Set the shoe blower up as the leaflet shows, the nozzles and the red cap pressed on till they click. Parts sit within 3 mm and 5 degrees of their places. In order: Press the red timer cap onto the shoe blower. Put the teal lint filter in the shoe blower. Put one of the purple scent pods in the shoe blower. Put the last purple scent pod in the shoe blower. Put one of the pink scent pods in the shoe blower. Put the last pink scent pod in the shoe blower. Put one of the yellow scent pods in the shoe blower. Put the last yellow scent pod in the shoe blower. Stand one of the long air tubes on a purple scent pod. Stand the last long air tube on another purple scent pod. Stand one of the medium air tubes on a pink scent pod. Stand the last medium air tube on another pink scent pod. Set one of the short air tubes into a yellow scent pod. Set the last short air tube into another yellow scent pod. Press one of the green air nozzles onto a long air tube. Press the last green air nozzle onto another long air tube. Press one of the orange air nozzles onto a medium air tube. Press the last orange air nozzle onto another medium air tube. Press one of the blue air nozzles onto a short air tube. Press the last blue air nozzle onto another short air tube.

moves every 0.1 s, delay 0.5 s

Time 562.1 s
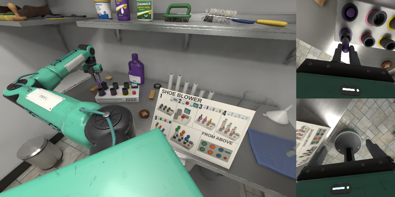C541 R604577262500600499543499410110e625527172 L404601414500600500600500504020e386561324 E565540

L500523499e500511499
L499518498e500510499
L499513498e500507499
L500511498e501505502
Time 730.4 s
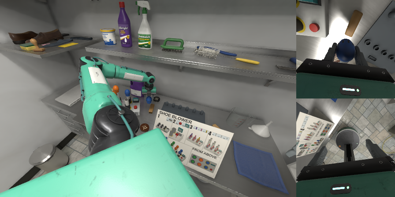C541 R604577262500600499543499410110e624526171 L497646413500600501600500499048e426555369 E565540

L450488502
L458491501500498501500e485494483
L469493500e489499488
L484495500
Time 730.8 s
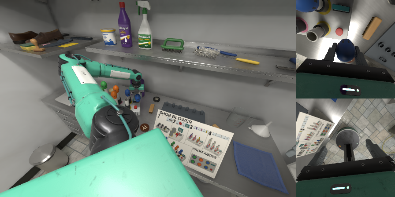C541 R604577262500600499543499410110e625526172 L473641414500600501600500501048e412549358 E565540

L495498500
hold
hold
L500506498
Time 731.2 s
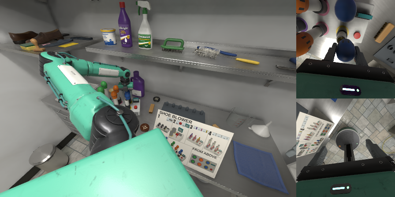C541 R604577262500600499543499410110e625526172 L454637416500600501600500504048e403544349 E565540

L500514498501500500500
L500516499
L500514500
L500513499
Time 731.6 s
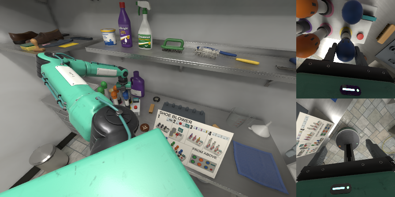C541 R604577262500600499543499410110e625526172 L451637416500600501600500504048e402544347 E565540

L499514498
L499514498
L499515499
L499514499
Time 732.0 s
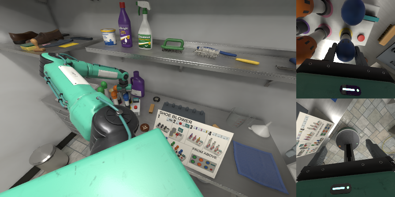C541 R604577262500600499543499410110e625526172 L452643416499600501600501503048e403545348 E565540

hold
hold
hold
L499506499
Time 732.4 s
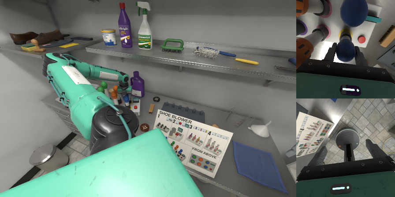C540 R604577263500600499543500410110e624526173 L452647417500600502600500504048e404546351 E565540

L499500499500500500514
L499499499
hold
hold
L500494496
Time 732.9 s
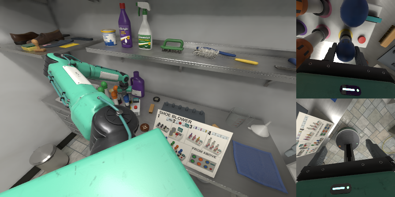C540 R604577263500600499543500410110e624527174 L452647417500600502600500504048e405546352 E565540

L500482497
L500469499e493498492
L500457500
L500449499500500500540
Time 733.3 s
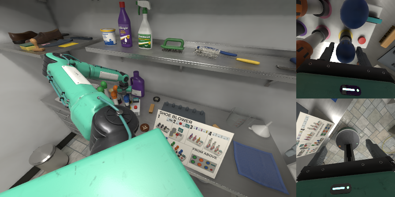C541 R604577262500600499543499410110e625526171 L452647416500600501600500504062e405545350 E565540

L499446498500500500540
L501448496500500500540
L507454484499500500540
L512461469499500500540e490491483
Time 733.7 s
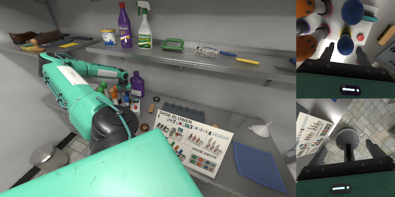C541 R604577262500600499543499410110e624526172 L452638416500600502600500504062e402544348 E565540

L515471458500500500540e488493480
L516480453500500499529
L518487450
L519492449
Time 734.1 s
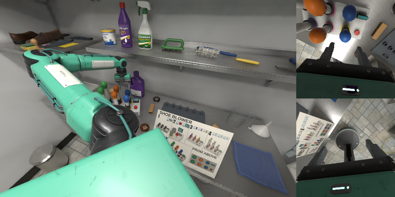C541 R604577262500600499543499410110e625526172 L452616415500600502600500504062e399540342 E565540

L518494452e494496487
L517494455499500500500e495498490
L514495463e496500493
L510496472e497499495
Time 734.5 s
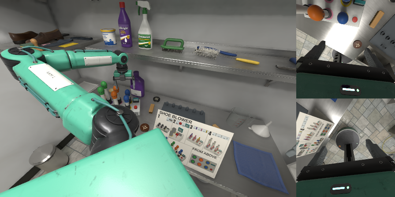C541 R604577262500600499543499410110e625526172 L459605398500600502600500504110e394536334 E565540

L505498484
hold
hold
hold
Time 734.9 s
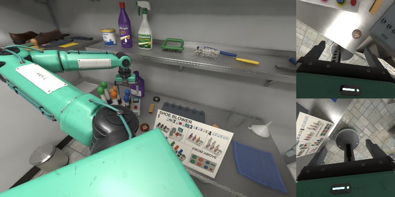C541 R604577263500600499543499410110e625526172 L467602377500600502600500504110e390533326 E565540

L499499498
hold
hold
hold
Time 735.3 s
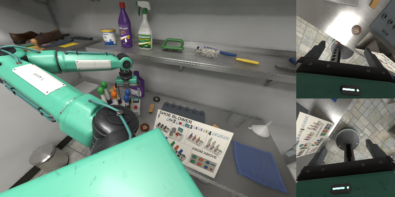C541 R604577263500600499543499410110e625526172 L469602374500600502600500504110e390533325 E565540

hold
hold
hold
hold
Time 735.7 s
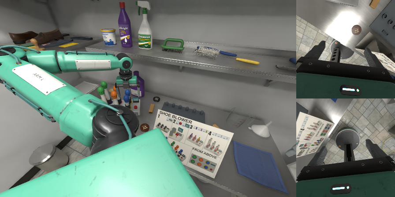C541 R604577263500600499543499410110e625526172 L469602374500600501600500504110e390533325 E565540

hold
hold
hold
hold
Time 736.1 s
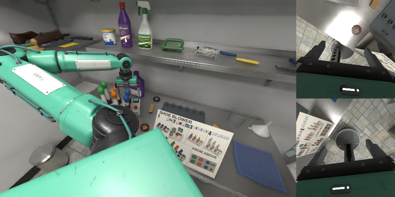C541 R604577263500600499543499410110e625526172 L469602374500600501600500504110e390533325 E565540

hold
hold
hold
hold
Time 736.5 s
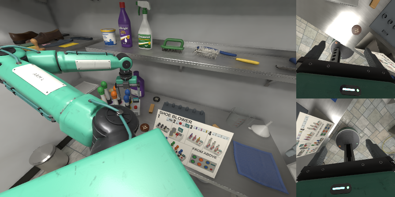C541 R604577263500600499543499410110e625526172 L469602374500600501600500504110e390533325 E565540

done
